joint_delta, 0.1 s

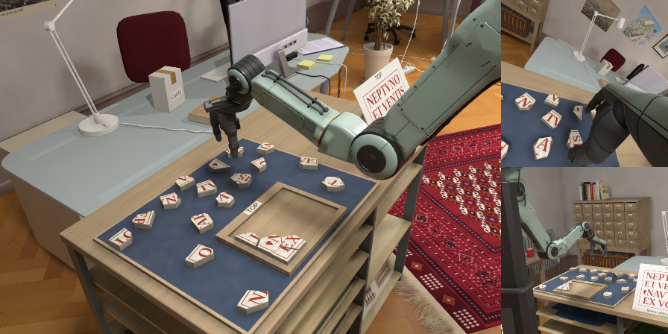R joints 23 24 86 -14 -76 23, 671 -279 184, -1 0 -100, 69 -72 -1, 54, tips 19 6 148, 19 106 150, 8 53 89, -13 48 79. Torso joints 827. Base. Camera 276 681 777, 27 -79 -55, -96 -29 -5

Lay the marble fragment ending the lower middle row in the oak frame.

R558557431621543310499t500500500i500500500m500500500r500500500 B500500500
